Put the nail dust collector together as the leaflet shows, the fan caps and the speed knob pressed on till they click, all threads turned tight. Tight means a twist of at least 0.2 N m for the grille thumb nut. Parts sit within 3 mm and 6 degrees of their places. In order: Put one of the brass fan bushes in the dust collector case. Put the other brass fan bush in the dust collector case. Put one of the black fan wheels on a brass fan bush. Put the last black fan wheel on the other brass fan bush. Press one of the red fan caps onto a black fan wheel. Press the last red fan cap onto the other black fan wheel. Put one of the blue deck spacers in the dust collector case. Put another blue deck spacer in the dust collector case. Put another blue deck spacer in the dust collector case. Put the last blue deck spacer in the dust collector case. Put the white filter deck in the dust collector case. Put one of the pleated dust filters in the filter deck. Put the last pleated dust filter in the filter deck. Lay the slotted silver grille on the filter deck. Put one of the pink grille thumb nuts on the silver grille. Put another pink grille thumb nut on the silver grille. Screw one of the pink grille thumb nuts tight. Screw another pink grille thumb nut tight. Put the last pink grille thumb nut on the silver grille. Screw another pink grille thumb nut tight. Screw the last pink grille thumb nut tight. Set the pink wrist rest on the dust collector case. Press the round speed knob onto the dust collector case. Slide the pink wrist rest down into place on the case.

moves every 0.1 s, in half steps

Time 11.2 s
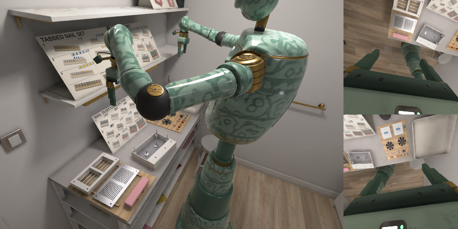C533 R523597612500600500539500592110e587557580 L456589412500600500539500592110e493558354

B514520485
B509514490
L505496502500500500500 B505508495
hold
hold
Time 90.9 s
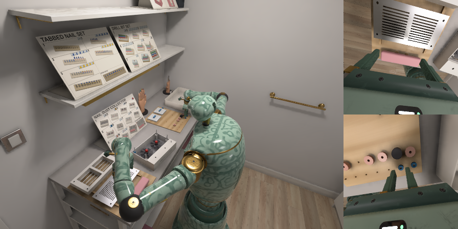C533 R547734610500600500540500592026e612668581 L450708413500600500541500591110e475666346

R501518497
R500524500
R500526500
R502522499
R502516499
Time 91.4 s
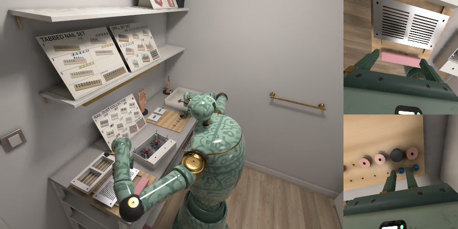C533 R547740609500600500540500592026e611669581 L450708413500600500541500591110e475666346

hold
R500502500
hold
R500500500500500500474
hold
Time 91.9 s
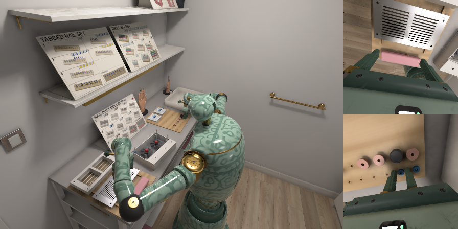C533 R546741610500600500540500592016e611670581 L450708413500600500541500591110e475666346

hold
hold
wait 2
R501482497
R496466491
R480458461
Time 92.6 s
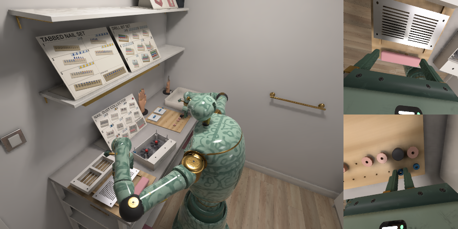C533 R546737608500600500540500591016e612669581 L450708413500600500541500591110e475666346

R463458429
R455464408
R450472402
R450478402
R446480399
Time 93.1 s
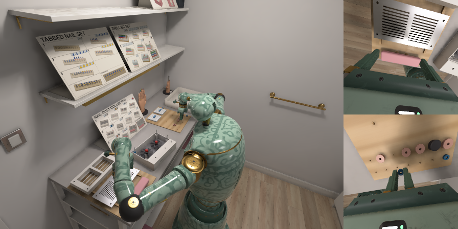C533 R533729584500600500540500591016e607671583 L450708413500600500541500591110e475666346

R448480398
R449480400e432520514
R449480400e418518511
R446480399
R449480400
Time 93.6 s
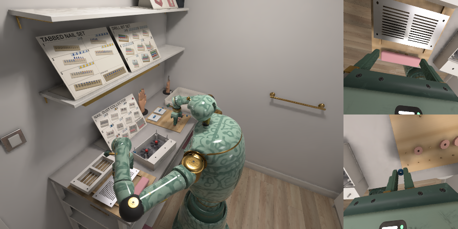C533 R519724557500600500540500592016e587677586 L450708413500600500541500591110e475666346

R449480400
R449480400
R449480400
R448480398
R448480398
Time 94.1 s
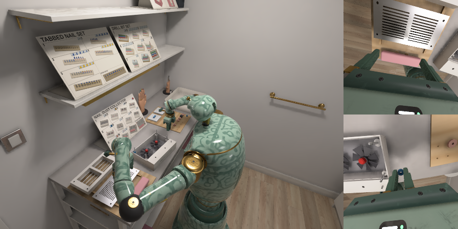C533 R505719530501600501540499592016e558676582 L450708412500600500541500591110e475666346

R447480401e393488454
R449480400e398488444
R449480400e404484439
R447480401e410480433
R447480401498502501500e416480426
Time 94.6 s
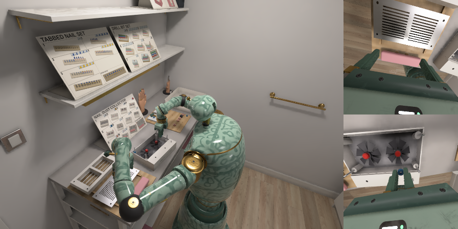C533 R491714504501600501540499592016e531671566 L450708412500600500541500591110e475666346

R447480401e424480418
R449480400e431482414
R448482398e437484409
R447484401e448488407
R448488402e455494404
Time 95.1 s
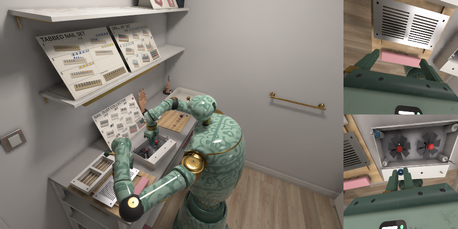C533 R479709480501600501541499591016e513666543 L450708412500600500541500591110e475666346

R455500415e466504415
R465510434e476512434
R479516463
R491514488
R498508501
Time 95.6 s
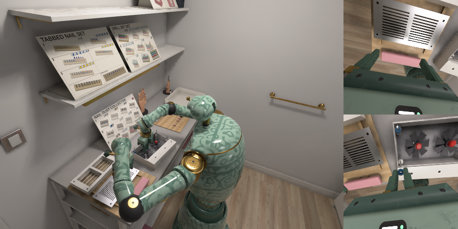C533 R472712466500600500541500591016e507667528 L450708412500600500541500591110e475666346

hold
hold
hold
R498508501
R498518501
R500524500
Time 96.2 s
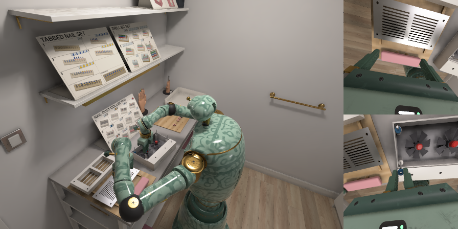C533 R471714466501600500541500591016e507669528 L450708412500600500541500591110e475666346

R500522500
R500518500
R502516499
R502522499
R500528500
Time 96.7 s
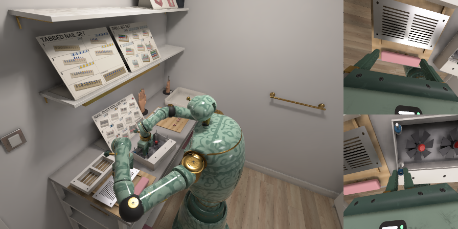C533 R471719466500600500541500591016e507673528 L450708412500600500541500591110e475666346

R500534500
R500538500e504536499
R500534500
R500528500
R500516500
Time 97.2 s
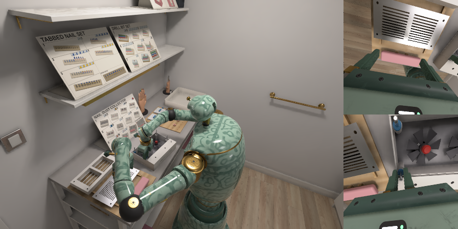C533 R471728466500600500541500591016e508681528 L450708412500600500541500591110e475666346

hold
hold
R500500500500500500510
R500500500500500500506
hold
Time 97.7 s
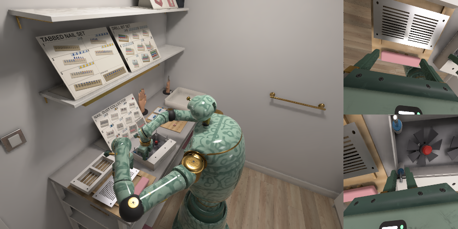C533 R471729466501600500541500591024e508681527 L450708412500600500541500591110e475666346

hold
R502490499
R502476499
R503450501
R503420501
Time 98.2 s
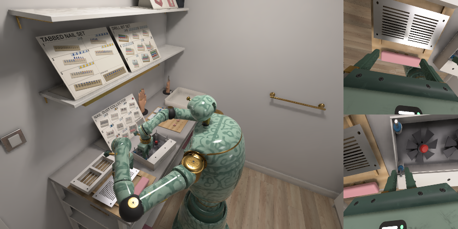C533 R471722466501600500541500591022e508677528 L450708412500600500541500591110e475666346

R517408510e502434514
R540416525
R561446544
R572480562
R574504576500500500504e542502589
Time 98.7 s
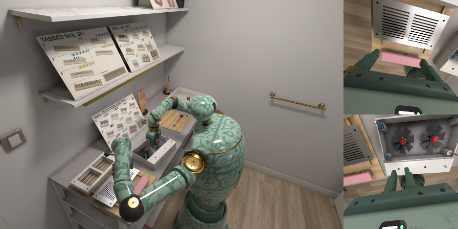C533 R484707476499600500541501591022e512663540 L450708412500600500541500591110e475666346

R569512586e550514592
R561514594501498497500e558516591
R557514598e565516588
R550512598e574516582
R548512599e581518578
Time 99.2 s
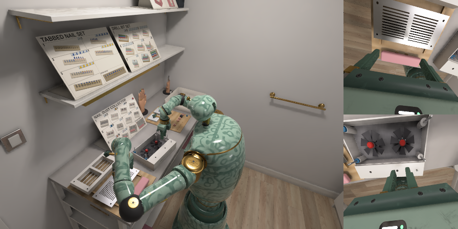C533 R498710499499600499540501592026e528667564 L450708412500600500541500591110e475666346

R547514602e590518574
R547514602e599520570
R547514602e604520560
R547512600e606518550
R547514602e611516541
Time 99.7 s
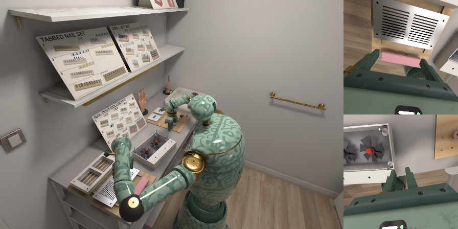C533 R509713525500600499540501592026e554673581 L450708412500600500541500591110e475666346

R545514601e612514533
R547514602
R547512602502498499500
R547512602
R545512602
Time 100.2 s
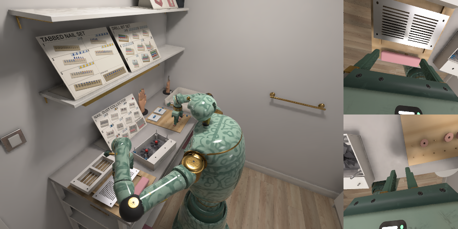C533 R522717554500600499539501592026e584674586 L450708413500600500541500591110e475666346

R545512601
R547512600
R545512601
R545512602
R545512602
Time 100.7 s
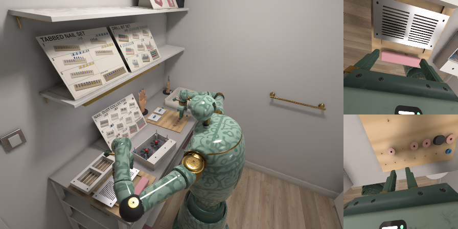C533 R534720581500600499539501592026e605670583 L450708413500600500541500591110e475666346

R544510599
R544512599502498499500
R544516599
R543520597
R542528595
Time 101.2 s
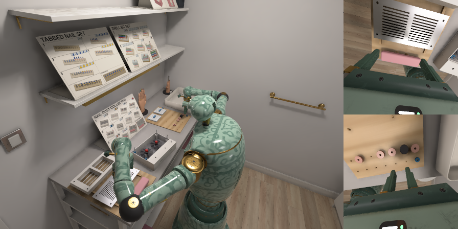C533 R546725608500600499538500592026e613668581 L450708413500600500541500591110e475666346

R537536582
R526544559
R513540533
R505528513
R501514502
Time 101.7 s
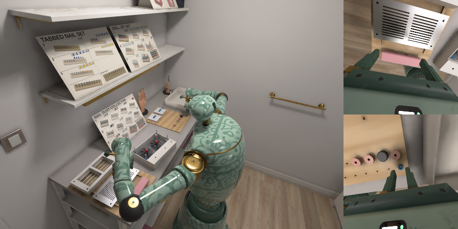C533 R551734619500600500538500592026e612669581 L450708413500600500541500591110e475666346

R499504498
hold
hold
hold
R502508499
R502518499
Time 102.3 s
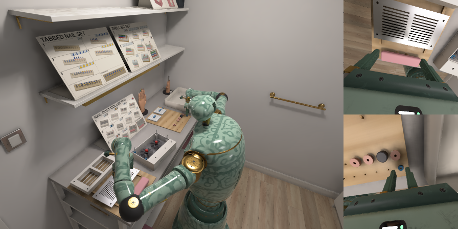C533 R551736619500600500538500592026e612669581 L450708412500600500541500591110e475666346

R500524500
R500526500
R500522500
R500516500
hold
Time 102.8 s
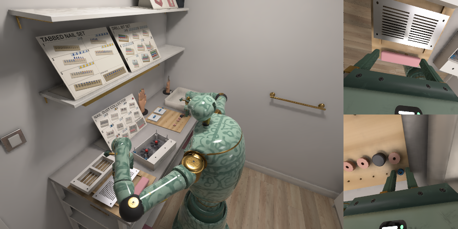C533 R551741619501600500538500592026e610670581 L450708413500600500541500591110e475666346

R502502499
hold
R502500499500500500474
hold
hold
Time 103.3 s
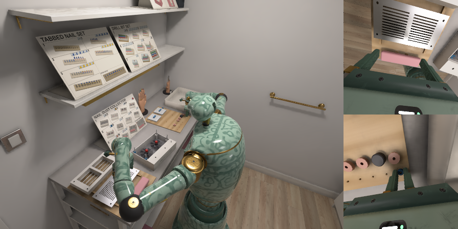C533 R551742619500600500538500592016e611670581 L450708413500600500541500591110e475666346

hold
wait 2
R499482498
R494466491
R475454465
R454452439
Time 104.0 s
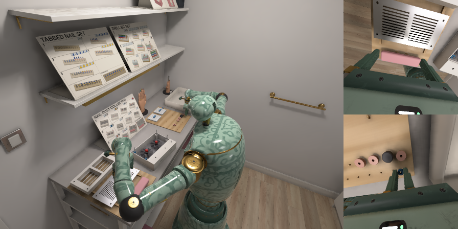C533 R547734614500600500538500592016e611669581 L450708413500600500541500591110e475666346

R441458422
R435464414
R435468412
R435470412
R435472412e443516514
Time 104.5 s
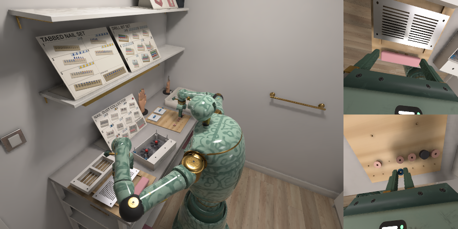C533 R530725592500600500539499592016e604672584 L450708413500600500541500591110e475666346

R435472412e434510513
R435472412
R434472410
R435472412
R433472413
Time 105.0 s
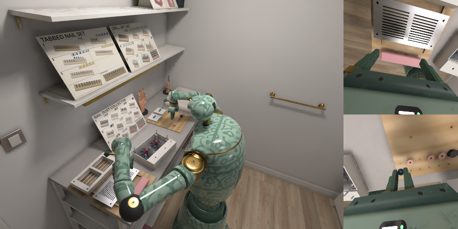C533 R514719570501600501538499592016e584675586 L450708413500600500541500591110e475666346

R435474414
R435472412
R434472410
R435474412
R435476412
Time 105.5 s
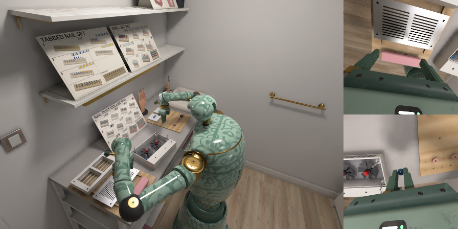C533 R495711545501600501539499592016e558671582 L450708412500600500541500591110e475666346

R435480414e409488461
R444492425
R457504442
R477512468
R494514490
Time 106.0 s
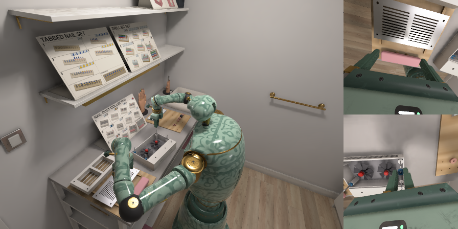C533 R483711530501600501538499592016e540669573 L450708412500600500541500591110e475666346

hold
hold
R500500500
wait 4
R503498501
hold
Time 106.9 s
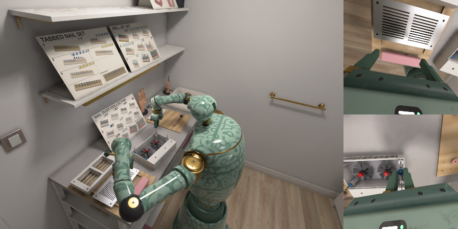C533 R484712530500600500538500592016e540670573 L450708412500600500541500591110e475666346

hold
hold
R500510500
R502520499
R501524497
R501522497
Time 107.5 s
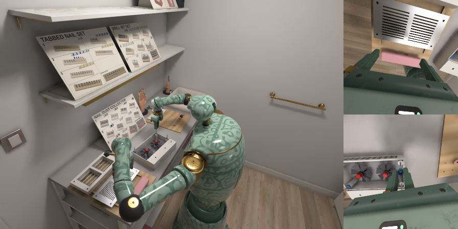C533 R484715530500600500538500592016e540673573 L450708413500600500541500591110e475666346

R502518499
R502516499
R500520500
R500528500
R500536500e504534499
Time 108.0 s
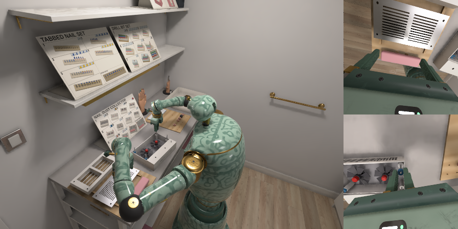C533 R484721530501600500538500592016e540677573 L450708412500600500541500591110e475666346

R502536499
R502534499
R502526499
R502516499
hold
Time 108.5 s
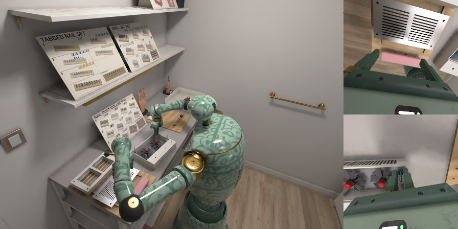C533 R484729530501600500538500592016e541683573 L450708412500600500541500591110e475666346

hold
R500500500500500500510
R500500500500500500506
hold
hold
R500498500
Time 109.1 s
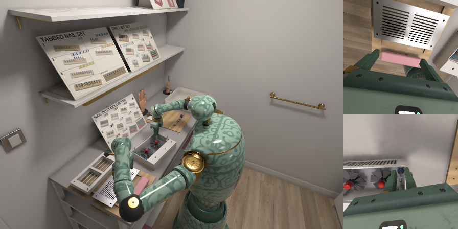C533 R484729530500600500538500592022e541683573 L450708412500600500541500591110e475666346

R500486500
R502470499
R502446499
R502430499
R500436500
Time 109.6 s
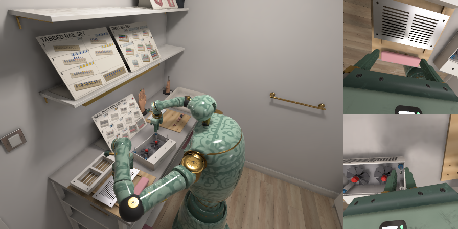C533 R484719530500600500538500592022e540676573 L450708412500600500541500591110e475666346

R500458500
R500480500
hold
hold
hold
B501498500
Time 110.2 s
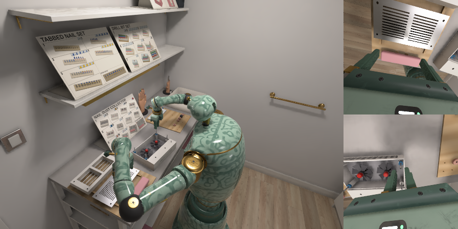C533 R483714530500600500538500592022e540671573 L450708412500600500541500591110e475666346

R502498499 B505494499
B510488499
B515482498
B518477498
B520474498
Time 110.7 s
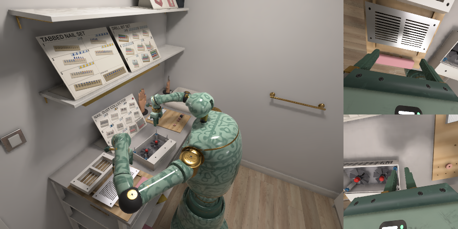C533 R482713538500600500539500592022e538671583 L448708420500600500541500591110e472666356

B520475497
B518477497
B515480498
B511486499
B506492499
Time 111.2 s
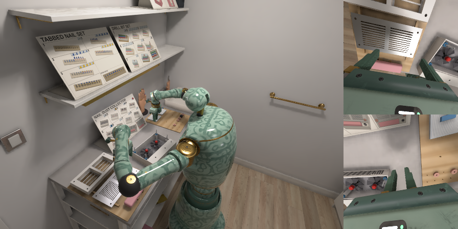C533 R479714554500600500540500592022e536671597 L444708437500600500542500591110e468666370

hold
hold
hold
hold
R502494506500506500500
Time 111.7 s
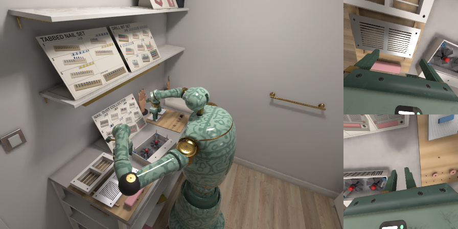C533 R479714555500600500540500592022e536671598 L444708438500600500542500591110e468666371

R504486516500514500504
R506488541500522500500
R509496565500530500500
R511504575500536500500
R510508574500538500500
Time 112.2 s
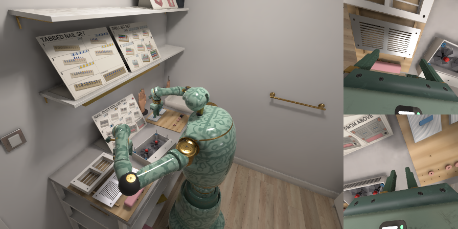C533 R481712567500600500559500581026e543669602 L444708438500600500542500591110e468666371

R512512577500538500500
R513514585500540500500
R513518596501540502500e541516516
R514520600503540501500
R515520602502540499500
